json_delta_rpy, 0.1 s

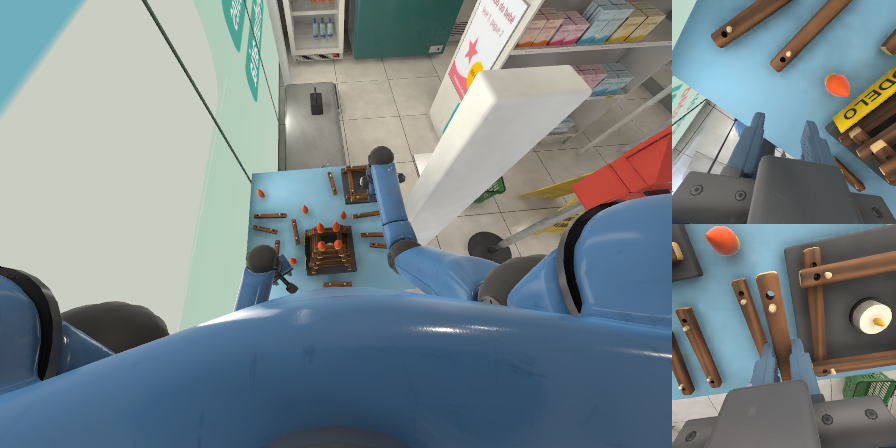R 549 -199 84, -1 0 -100, 100 -1 -1, 17. L 265 161 84, 0 0 -100, 50 -86 0, 42. Base. Camera 91 -7 860, 41 -5 -91, -11 -99 0

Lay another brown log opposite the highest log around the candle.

{"right": {"position": {"x": 8.8, "y": 0.3, "z": -0.7}, "grip": 0.00}}
